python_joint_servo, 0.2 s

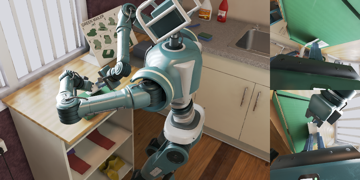R joints 120 -11 -111 114 -108 87 46, 385 60 1033, 73 -13 -67, 66 -12 74, 14. L joints 87 44 -98 100 -55 56 -50, 431 56 981, -17 -67 -73, 98 -8 -16, 0. Torso joints 416. Base. Camera -248 1047 1832, 33 -74 -59, -92 -40 -1
right.servo_j([2.097, -0.189, -1.942, 1.991, -1.891, 1.519, 0.806])
right.gripper.move(0.014)
left.servo_j([1.526, 0.767, -1.703, 1.742, -0.961, 0.971, -0.869])
left.gripper.move(0.000)
torso.move(0.416)
base.move(0.000, 0.000, 0.000)

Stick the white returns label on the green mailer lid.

right.servo_j([2.101, -0.185, -1.936, 1.987, -1.886, 1.518, 0.796])
left.servo_j([1.516, 0.756, -1.719, 1.734, -0.975, 0.971, -0.866])
